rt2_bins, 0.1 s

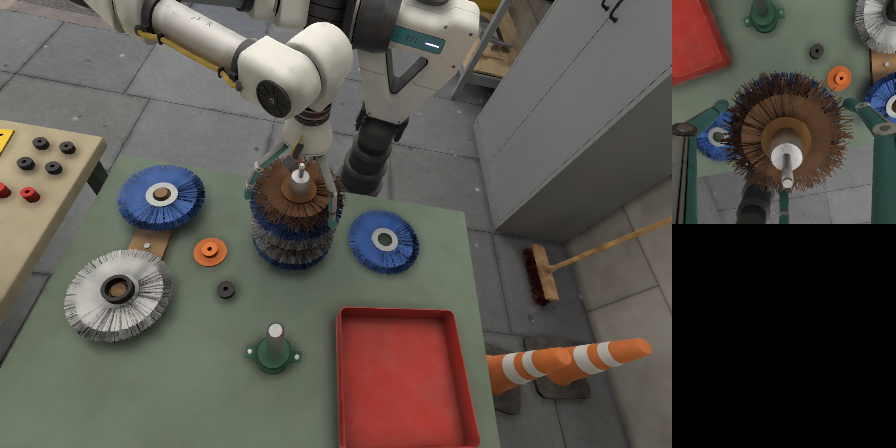R 370 -143 219, 0 0 -100, -56 -83 0, 175, tips 0 -98 198, 89 52 195, -88 51 196. Base. Camera 785 -73 782, -54 3 -84, -22 96 17

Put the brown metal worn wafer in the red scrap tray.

0 128 128 130 128 128 128 1 128 128 128 128 128 128 128 128 128 128 128 128
